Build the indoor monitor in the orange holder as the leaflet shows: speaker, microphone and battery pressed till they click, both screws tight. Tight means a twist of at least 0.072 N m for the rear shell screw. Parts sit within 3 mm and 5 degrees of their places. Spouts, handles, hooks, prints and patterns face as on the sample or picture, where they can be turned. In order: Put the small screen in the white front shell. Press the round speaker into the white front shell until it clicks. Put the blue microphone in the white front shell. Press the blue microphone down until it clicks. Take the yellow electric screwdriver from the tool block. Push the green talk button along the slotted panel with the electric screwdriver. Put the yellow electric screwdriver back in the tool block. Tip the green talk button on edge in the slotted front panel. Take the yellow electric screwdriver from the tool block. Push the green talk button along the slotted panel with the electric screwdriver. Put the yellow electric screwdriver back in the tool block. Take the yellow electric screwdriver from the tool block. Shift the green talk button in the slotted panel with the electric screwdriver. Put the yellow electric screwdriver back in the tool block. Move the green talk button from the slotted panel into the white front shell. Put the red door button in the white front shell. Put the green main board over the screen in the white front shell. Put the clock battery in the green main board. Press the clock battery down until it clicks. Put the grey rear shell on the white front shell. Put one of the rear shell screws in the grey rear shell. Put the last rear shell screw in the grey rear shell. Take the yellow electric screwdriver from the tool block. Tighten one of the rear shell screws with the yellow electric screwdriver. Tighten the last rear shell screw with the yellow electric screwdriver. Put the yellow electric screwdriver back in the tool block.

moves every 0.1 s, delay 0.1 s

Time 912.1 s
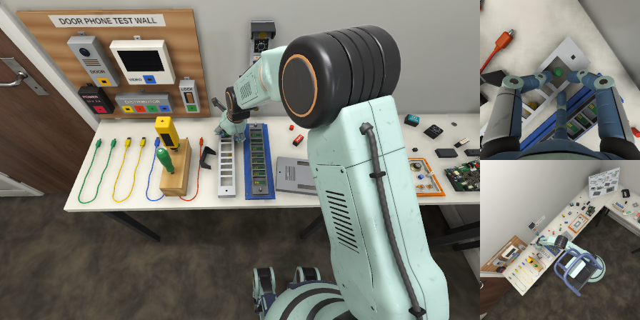C558 R490660378479594526594512531042t500471646i523513645m474519646e527540303

R499500500500500501500m490502501
R499500501t500497500m495501500
Ri502501500m499500500
hold
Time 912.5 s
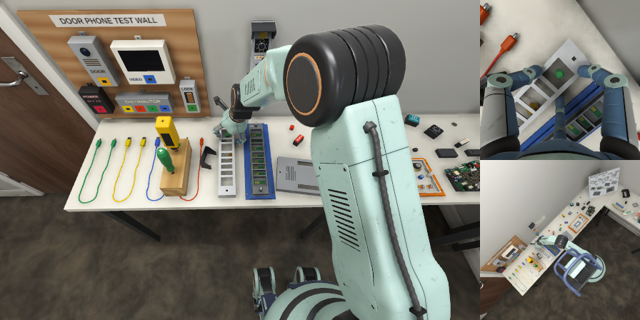C558 R489660378477594526594514531066t500459646i535520647m463521647e528540304

hold
Rt500511500i490494500m510494500
Rm511494500
Rt500512500i490494500m500500499
R499499501t500511500i489494500m498501499
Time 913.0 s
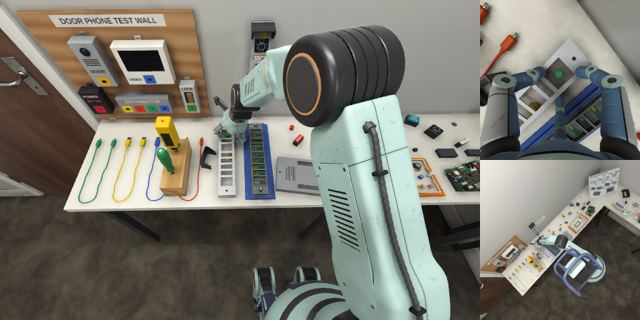C558 R489660377477594526594514531053t500467646i529517647m467519647e528540304

Rt500506500i495497500m503498499
Rt500500499i497498498m509495498
Rt500499499i498499498m511493498
Rt500502499i495497498m513492498
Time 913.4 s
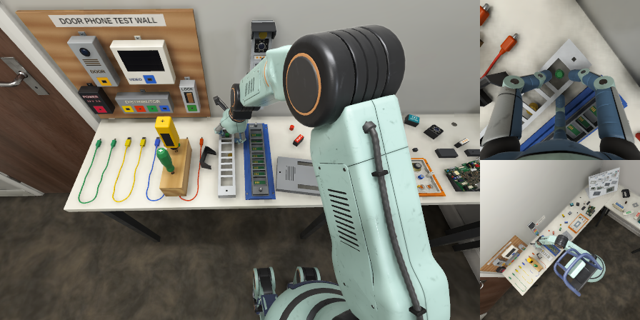C558 R489660378477594526594514531041t500475646i520512646m468519647e528540304

Rt500504499
Ri497498499
Rm510493497
hold
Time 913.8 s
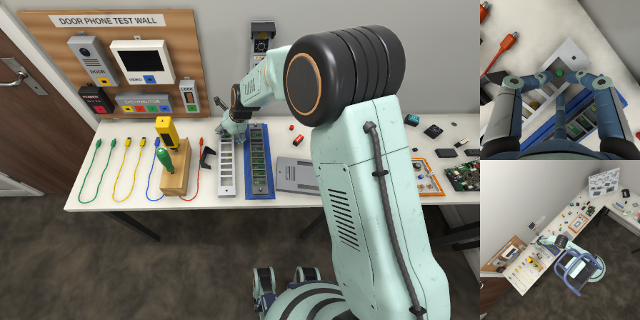C558 R490660377478594526594514531033t500479645i516509644m471518647e528540304

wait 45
R499499501t500499500i501501500m509494497
Rt500498501i502501501m507495498
R500500500t500497501i503502501m506495498
Ri503502501m505496499
Ri503502501
Rt500499500m504497499
Rt500499500i502501501m503497499
hold
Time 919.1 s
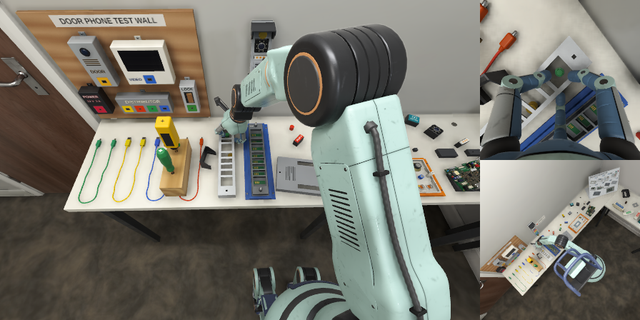C558 R490660377477594526594514531039t500474646i521512646m471518647e528540304

hold
Rt500499500
hold
Ri501500500
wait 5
R498500500501500496500
R497500501503500492500
R497501501504501490500
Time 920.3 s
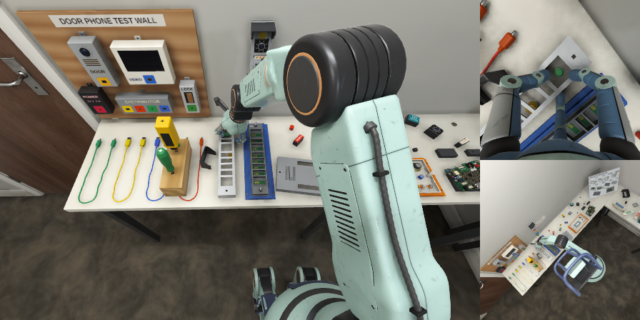C558 R490660377481594527594510532040t500474646i522512646m471518647e526540303

R496501501504501490500
R496502502503501490500
R496502502503502490500
R497501502502501493500
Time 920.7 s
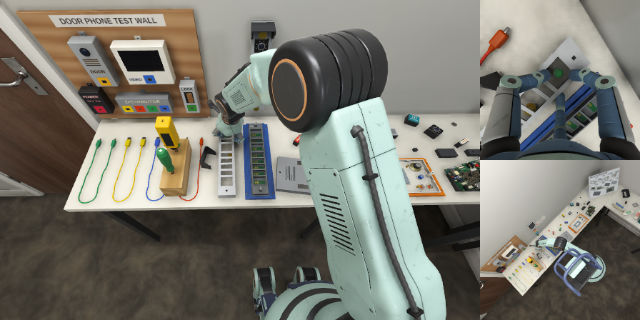C558 R489661378496595531595494531040t500475645i522512646m471518647e521542302

R498501501t500499501
hold
hold
hold
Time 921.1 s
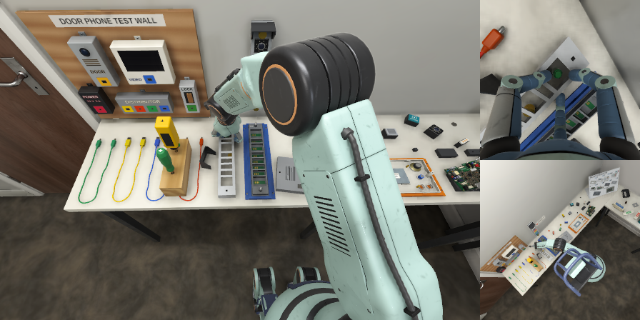C558 R489661378500595532595490530039t500476645i522512646m470518647e520542302

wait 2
R501499500498500507500t500501500i496498499m508494498
R502498499496499514500t500502499i494497498m510493497
R504497499496499516500t500498500i500500499m505495498
R503497501496499514500t500488501i511506501m496499499
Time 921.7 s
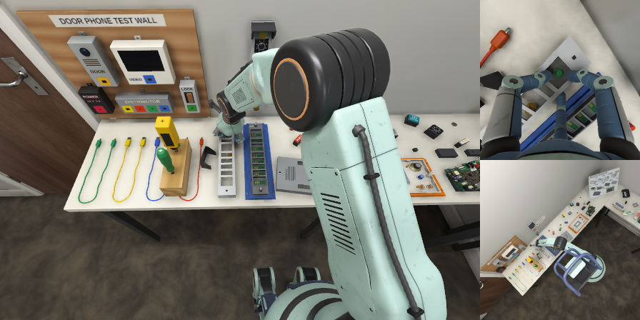C558 R490661377485595528595506531034t500477645i518510645m474518646e525540303

R501498501497499509500t500482502i518510502m491503500
R499499501499500503500t500485501i515509501m490503500
Rm492503500
Rm496501500
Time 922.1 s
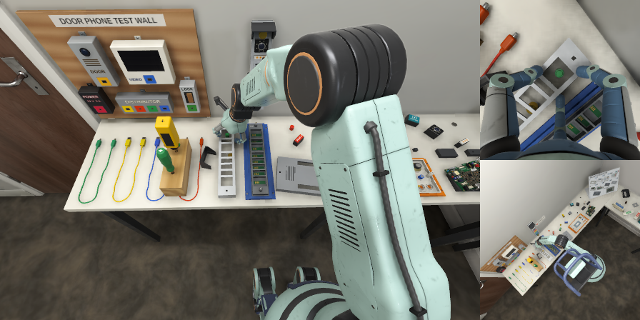C558 R490660377477594526594514531064t500460647i534519646m465520646e528540304

Rm499500500
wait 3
R499500501
hold
R499500501
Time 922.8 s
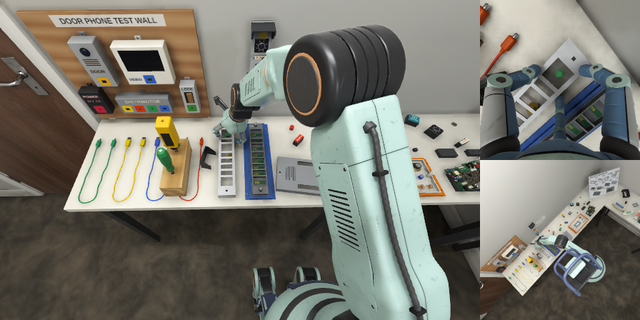C558 R489660378478594526594514531068t500458647i536521646m463521646e528540304

R499500501
hold
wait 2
Rt500512500i490494500m510495500
hold
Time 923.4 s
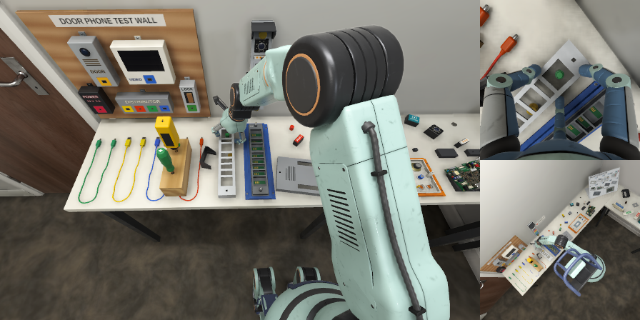C558 R489660378478594526594514531067t500459647i536521646m463521646e527541304

Rt500512500i490494500m499501500
Rt500512500i490494500m497501500
Rt500511500i490494500
R499500500t500506500i494497500
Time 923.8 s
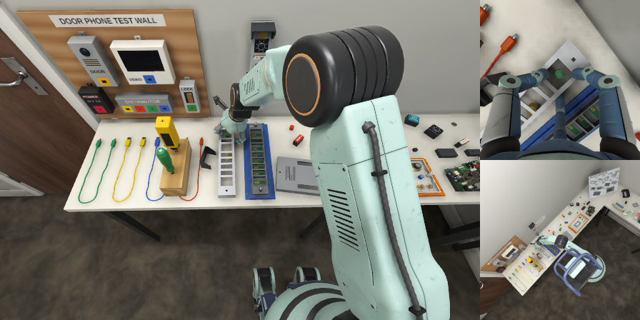C558 R489660378478594526594514531045t500476647i523513647m464521647e528541304

Rt500503500i496498500
Rt500502499i498499499m504498499
Rt500505497i495497497m508495498
Ri495497497
